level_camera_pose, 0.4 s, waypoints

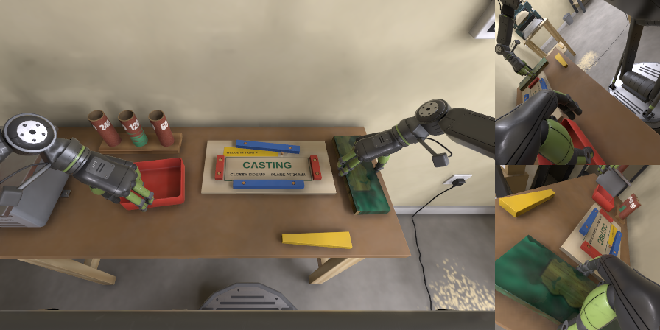R 328 592 382, 0 100 1, -100 0 -4, 88, tips 15 -4 124, 23 101 126, 6 97 125, -10 40 65, -21 39 59. L -270 507 239, 0 100 1, -98 0 18, 54, tips 15 -12 124, 23 -82 125, 6 -81 125, -10 -40 66, -22 -39 60. Base. Head 0 56. Camera 1396, 0 83 56, 100 0 0
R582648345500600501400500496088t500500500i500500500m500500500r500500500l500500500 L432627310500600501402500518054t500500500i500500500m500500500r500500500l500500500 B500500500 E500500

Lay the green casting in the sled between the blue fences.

R582643345500600501400500496070t502540499i499483503m499479499r500500495l501500496 L432627310500600501402500518055
